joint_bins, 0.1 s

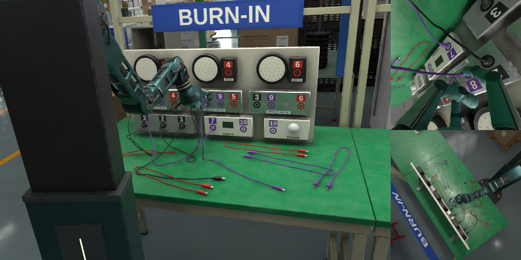R joints 21 29 82 -19 -101 -15, 596 -261 192, 64 -39 -66, 74 8 66, 37, tips 0 30 106, 22 13 153, -21 12 153. Torso joints 784. Base. Camera -819 -360 676, 92 9 -39, 7 -100 -7

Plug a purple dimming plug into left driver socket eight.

128 119 149 127 116 125 63 128 128 128 128 128 128 128 128 128 128 128 128 128
